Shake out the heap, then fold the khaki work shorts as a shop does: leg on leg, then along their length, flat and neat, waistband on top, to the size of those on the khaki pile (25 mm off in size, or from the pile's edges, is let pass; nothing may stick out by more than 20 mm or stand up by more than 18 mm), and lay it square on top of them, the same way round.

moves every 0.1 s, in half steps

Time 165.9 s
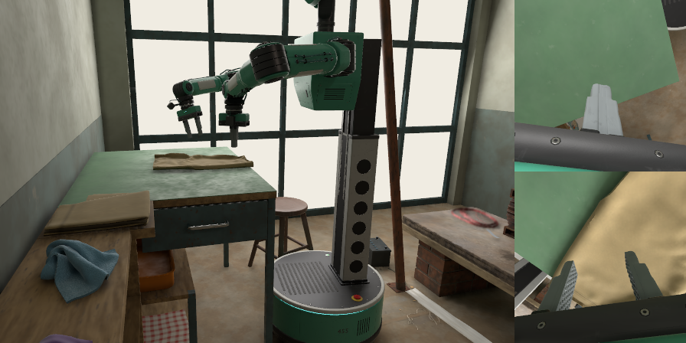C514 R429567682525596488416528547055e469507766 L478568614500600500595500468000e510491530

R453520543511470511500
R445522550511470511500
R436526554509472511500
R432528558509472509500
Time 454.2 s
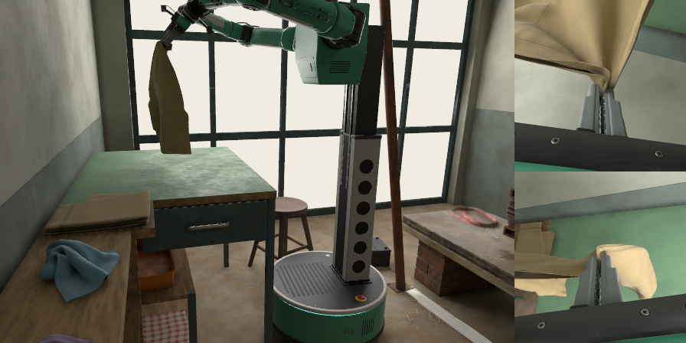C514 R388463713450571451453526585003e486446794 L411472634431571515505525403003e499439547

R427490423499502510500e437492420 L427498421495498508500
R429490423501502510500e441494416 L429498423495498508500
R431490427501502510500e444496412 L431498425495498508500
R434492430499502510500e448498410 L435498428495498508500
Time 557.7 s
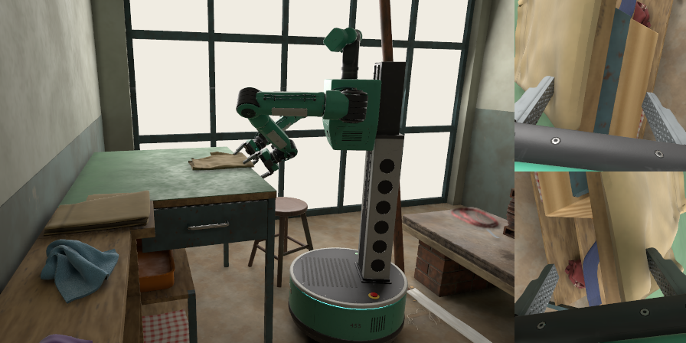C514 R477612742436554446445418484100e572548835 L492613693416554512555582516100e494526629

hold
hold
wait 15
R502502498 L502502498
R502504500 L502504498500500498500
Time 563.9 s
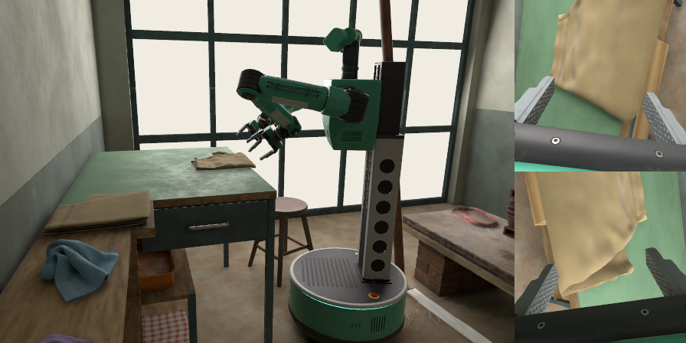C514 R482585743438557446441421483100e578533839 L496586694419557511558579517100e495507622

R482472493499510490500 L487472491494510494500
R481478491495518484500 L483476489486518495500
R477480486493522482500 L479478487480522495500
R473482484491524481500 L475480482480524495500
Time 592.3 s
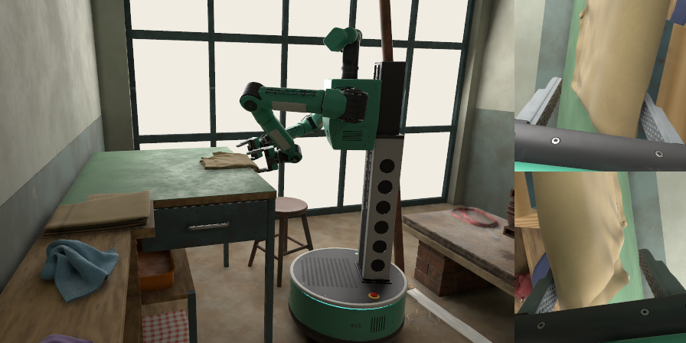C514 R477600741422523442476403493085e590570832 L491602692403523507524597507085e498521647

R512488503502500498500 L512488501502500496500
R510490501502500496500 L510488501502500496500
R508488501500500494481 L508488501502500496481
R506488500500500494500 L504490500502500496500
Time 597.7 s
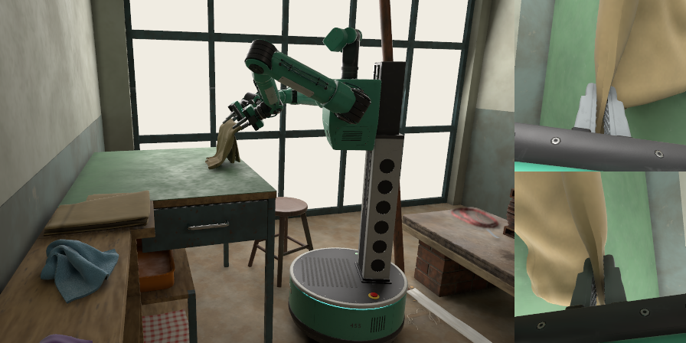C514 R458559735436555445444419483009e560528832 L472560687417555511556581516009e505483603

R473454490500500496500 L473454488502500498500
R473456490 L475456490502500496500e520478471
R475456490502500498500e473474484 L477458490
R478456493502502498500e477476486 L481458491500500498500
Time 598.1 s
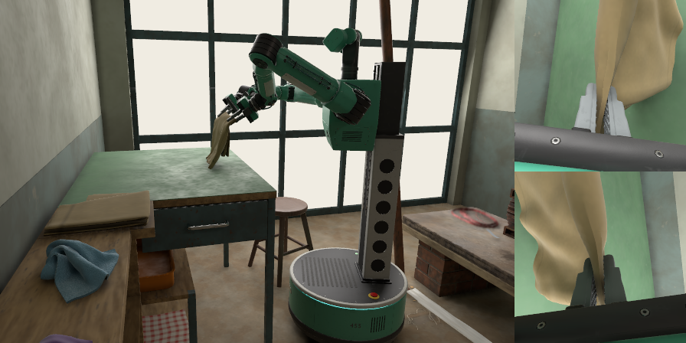C514 R452550734438556446442420483009e554524829 L466551685418557512558580517009e509479596

R482458493502502496500 L483458491500500498500
R486460495 L486460493500500496500
R488460495 L488460493
R490458495500500498500 L490460495
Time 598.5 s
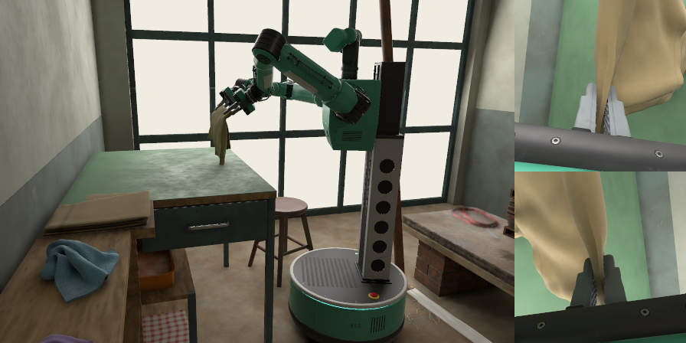C514 R449542733439558446441421483009e550521827 L463543684420558512560578517009e512475592

R490460495 L492460493502500498500
R490462495502500498500 L492462493
R494468496 L494468494
R496474498500500498500 L498476496500500498500
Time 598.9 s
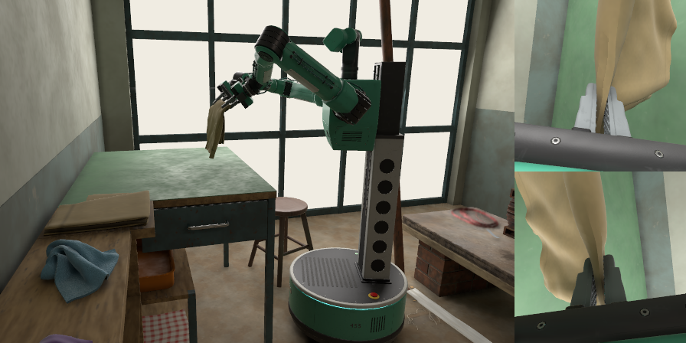C514 R447535732440559447439422482009e548518825 L461536684421559513561577518009e514473590

R498484498500500498500 L500482498e506492498
R500490498 Le504494500
hold
hold
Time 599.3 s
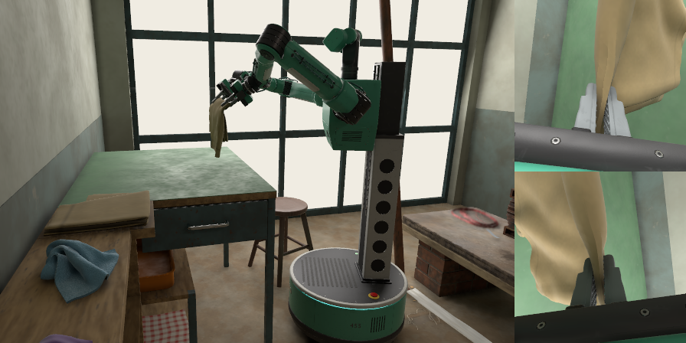C514 R447533732440560447439423482009e547517824 L461535684421560513561577518009e515472589

hold
hold
hold
hold
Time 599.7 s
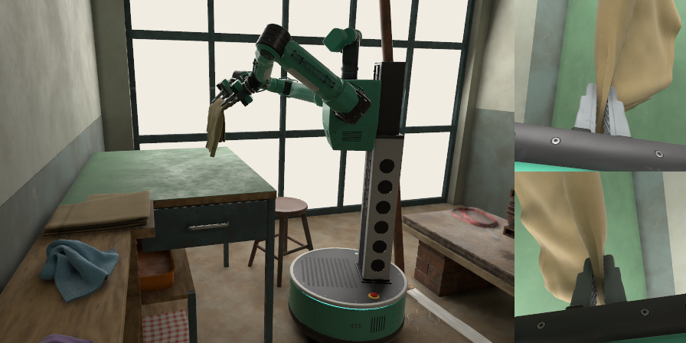C514 R447533732440560447439423482009e547517824 L461535684421560513561577518009e515472589

hold
hold
hold
hold
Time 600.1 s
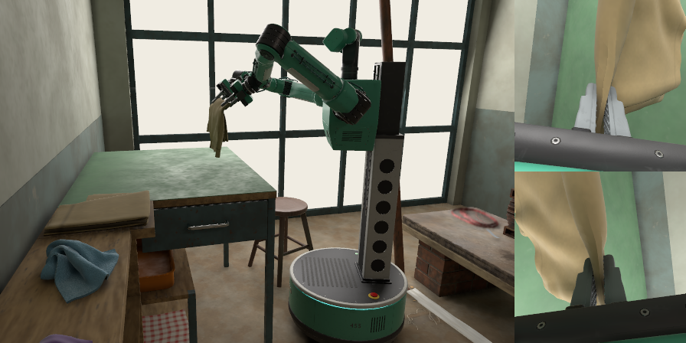C514 R447533732440560447439423482009e547517824 L461535684421560513561577518009e515472589

hold
hold
hold
hold
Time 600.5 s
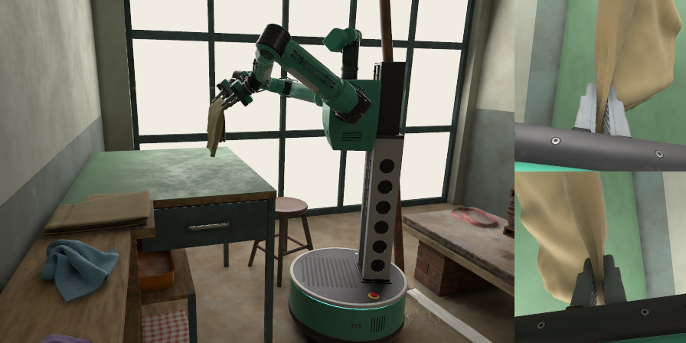C514 R447533732440560447439423482009e547517824 L461535684421560513561577518009e515472589

hold
B500502500
B500508500
B501516500
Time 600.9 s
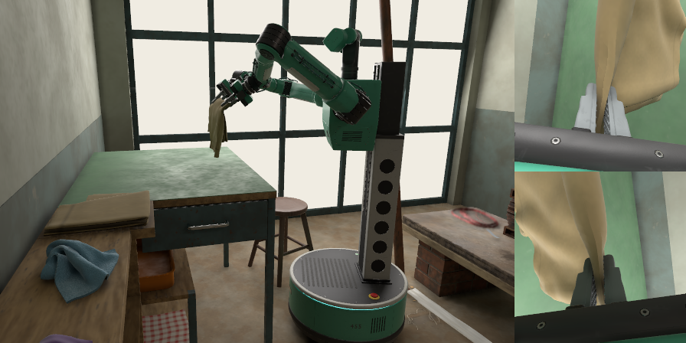C514 R447534731440560446439423482009e547517823 L461535682421560512561577518009e515472588

B501526500
B501534501
B501542501
B502549501
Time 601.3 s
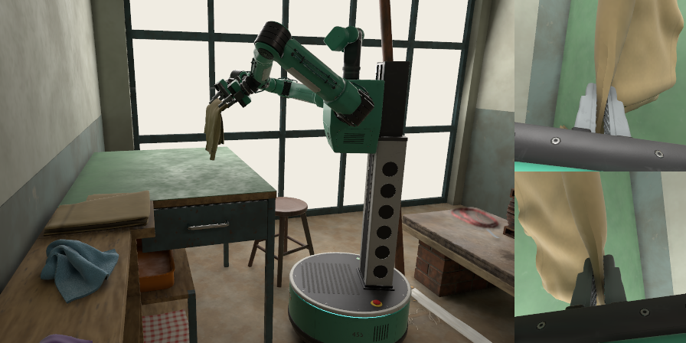C514 R445533714441560446439423482009e545517809 L459535666421560512561577518009e514472574

B502556500
B502560500
B502565501
B503568501
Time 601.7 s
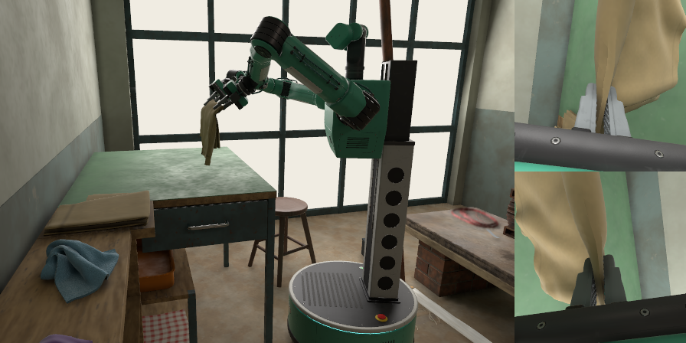C514 R442533688441560446439423482009e542517784 L456535640421560512561577518009e511472549

B503571501
B503572501
B502572501
B502570501
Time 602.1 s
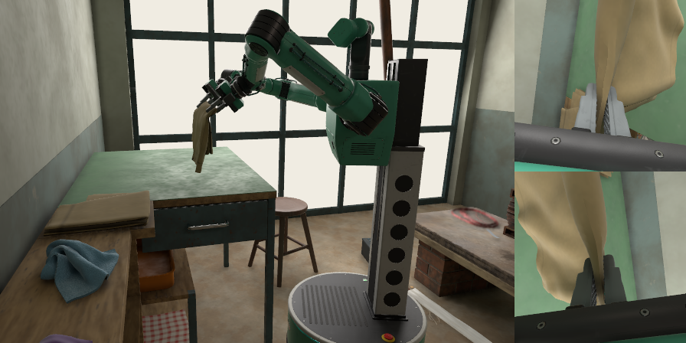C514 R438533657441560446439423482009e538517754 L453535609421560512561577518009e508472519

B502567501
B502564501
B502560501
B502555501
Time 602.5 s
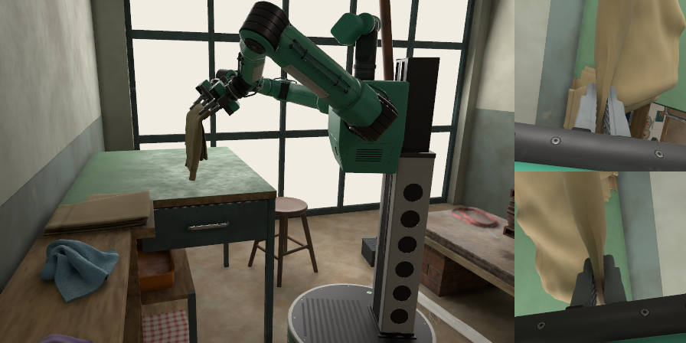C514 R435533630441560446439423481009e535517726 L450535582421560512561577519009e505472491

B502548501
B502541500
B501533500
B501524500
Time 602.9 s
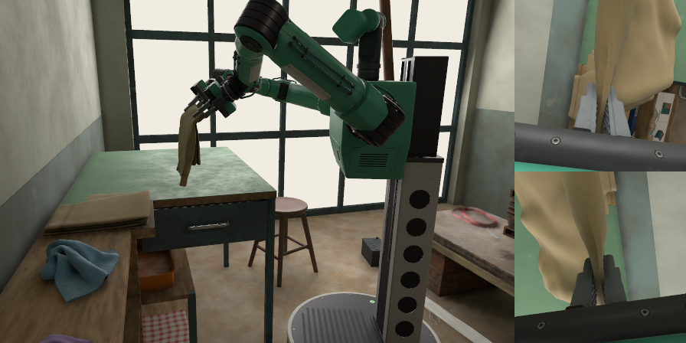C514 R433533613441560446439423481009e533517708 L448535565421560512561577519009e503472473

B501515501
B501507500
B503506500
B508511500
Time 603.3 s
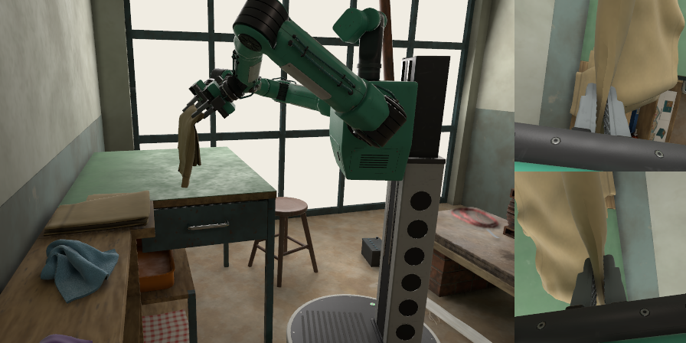C514 R432533610441560446439423481009e531517703 L447535562421560512561577518009e502472468

B515519500
B521527500
B527535500
B532542500
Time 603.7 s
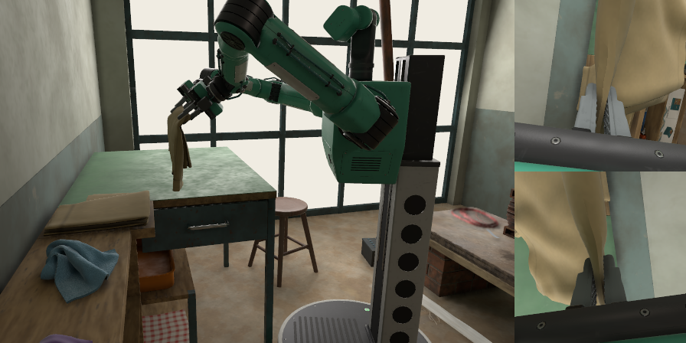C514 R421533598441560446439423481009e522517693 L436535550421560512561577519009e493472458

B536547500
B539550500
B541552500
B542554501
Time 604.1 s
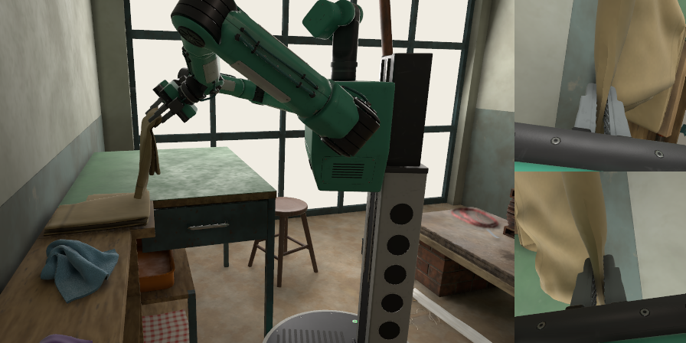C514 R403533578441560446439423481009e505517673 L418535529421560512561577519009e476472438

B542554501
B541553500
B539550500
B535545500
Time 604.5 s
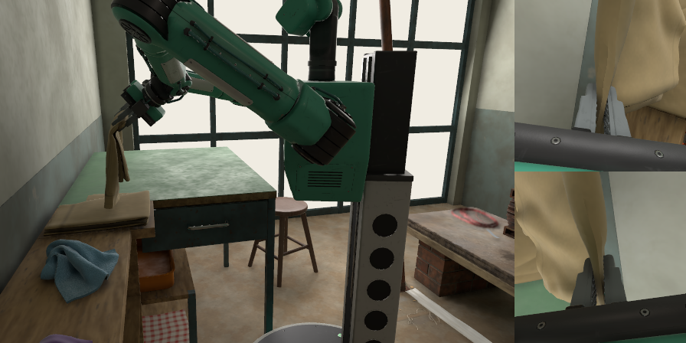C514 R384533556441560446439423481009e486517652 L399535508421560512561577519009e457472417

B531539501
B526533500
B520526500
B513518500
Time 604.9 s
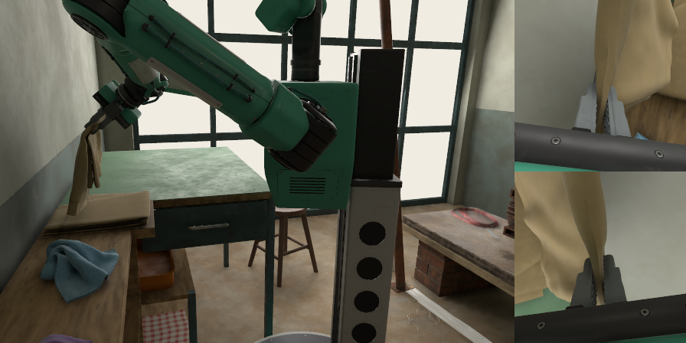C514 R373534544441560446439423481009e474517638 L388535495421560512561577519009e445472403

B507509501
R506496504
hold
hold
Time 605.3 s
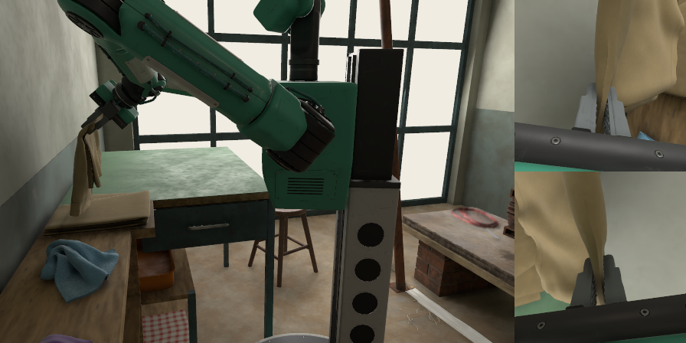C514 R373533543441560446439423481009e471517636 L388535495421560511561577519009e443472401

hold
hold
hold
hold
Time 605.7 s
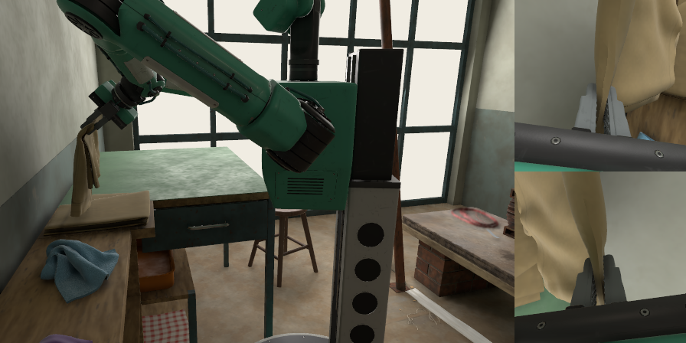C514 R372533543441560446439423481009e471517636 L387535494421560512561577519009e443472401

hold
L502498498
hold
hold
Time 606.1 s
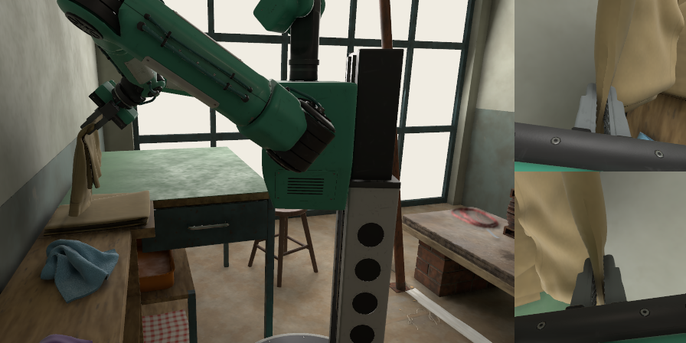C514 R372533543441560446439423481009e471517636 L387535495421560512561577519009e443472401

hold
hold
hold
hold
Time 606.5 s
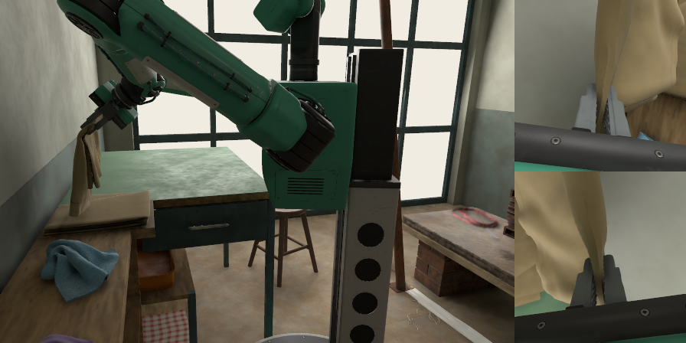C514 R372533543441560446439423481009e471517636 L387535495421560512561577519009e443472401

hold
hold
hold
hold
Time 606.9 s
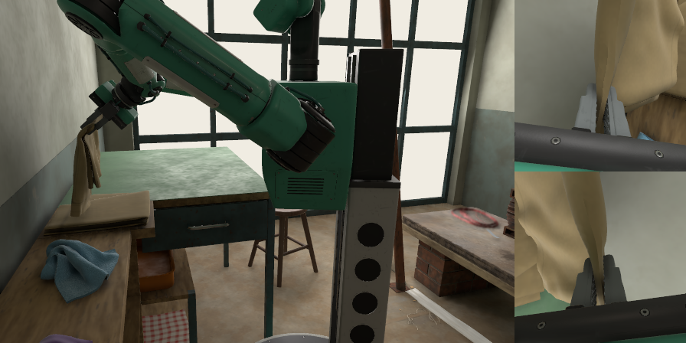C514 R372533543441560446439423481009e471517636 L387535495421560512561577519009e443472401

hold
hold
hold
hold
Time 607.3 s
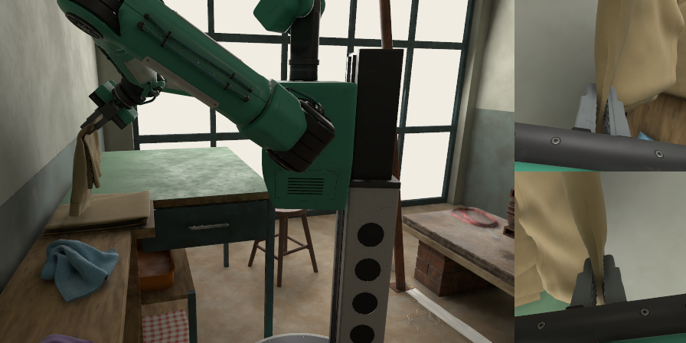C514 R372533543441560446439423481009e471517636 L387535495421560512561577519009e443472401

hold
R502498498
hold
hold
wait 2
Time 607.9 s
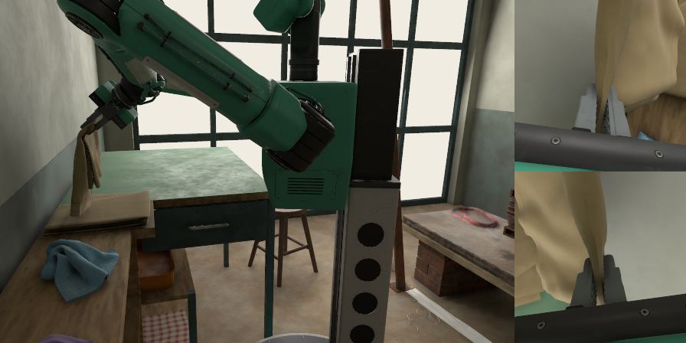C514 R372534543441560446439423481009e471517636 L387535495421560511561577519009e443472401

hold
hold
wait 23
R500496498 L502498498
R498498498 L498498498
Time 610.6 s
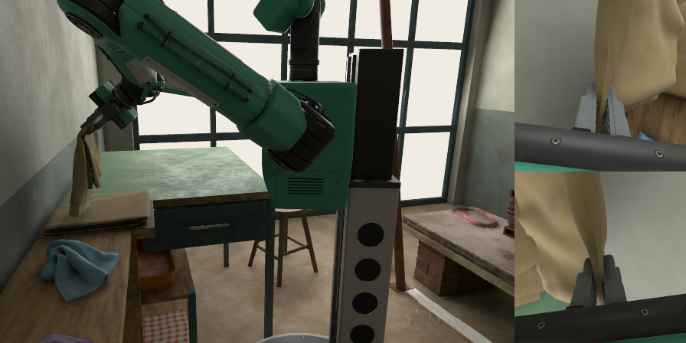C514 R372533543441560446439423481009e471517636 L387535495421560511561577519009e443472401

R494500500 L494498498
R492500501 L490500499
R488500501 L486500499
R484500501 L484502501
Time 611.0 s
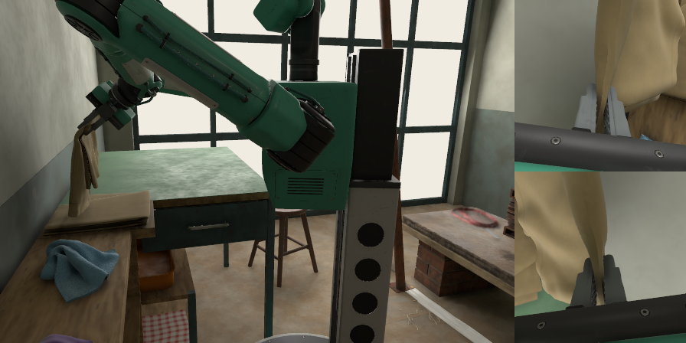C514 R370534543441560446439423481009e470518635 L385536495421560511561577519009e442473402

R482500501500502500500 L482502501
R480502501 L480502501
R478502503 L478502501
R476502502 L476504502
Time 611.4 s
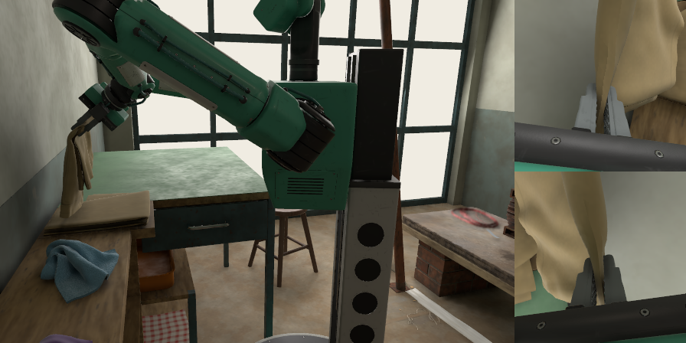C514 R365535544441560446439423482009e467519634 L380537496421560511561577519009e440475402

R476502504 L474502502
R476504504 L476502502500502500500
R474502504 L474502502e493508508
R474502502502502500500 L474504500e493506510
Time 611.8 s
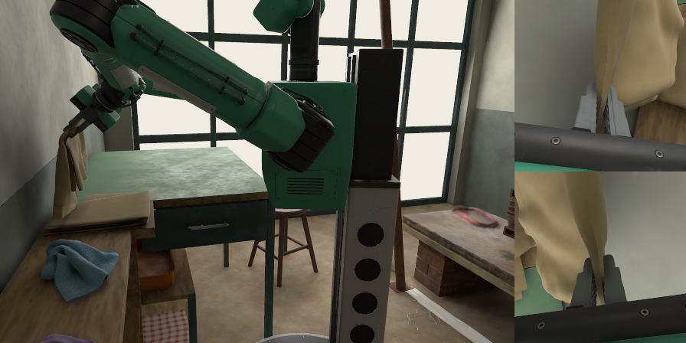C514 R359536545441560446439423482009e464520631 L374538497421560512562577518009e439477404

R476502502 L474502500
R476502502 L476502500
R478504503e483500485 L478502501
R478504503 L478502503
